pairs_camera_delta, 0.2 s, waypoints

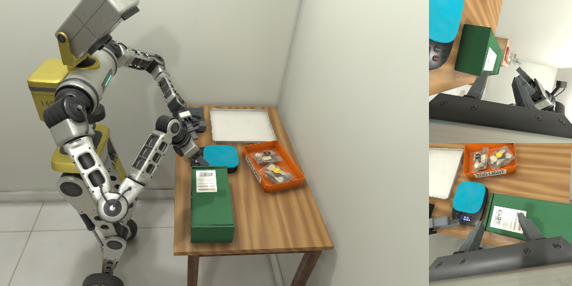R -49 50 1144, 46 50 74, 44 59 -67, 70. L -81 -5 1282, 41 75 -51, 9 -60 -80, 50. Base. Camera 971, 7 -77 -63

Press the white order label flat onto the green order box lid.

done
